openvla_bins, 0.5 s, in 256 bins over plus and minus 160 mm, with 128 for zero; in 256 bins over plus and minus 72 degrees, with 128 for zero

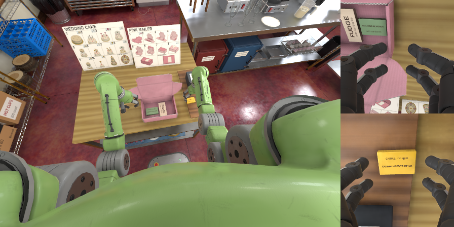R 164 -123 896, -2 41 91, -98 19 -11, 79, tips 18 -48 147, 18 48 147, -18 48 147, -18 -47 147. L -232 -59 700, 6 23 97, -98 17 2, 29, tips 18 22 147, 18 -22 147, -18 -22 147, -18 22 147. Base. Camera 1600, 2 -41 -91

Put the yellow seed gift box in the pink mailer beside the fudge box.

128 139 152 128 128 128 161 128 128 128 128 128 128 128 128 128 128 128 128 128 128 128 128 128 128 58 128 128 128 128 128 128 128 128 128 128 128 128 128 128 128
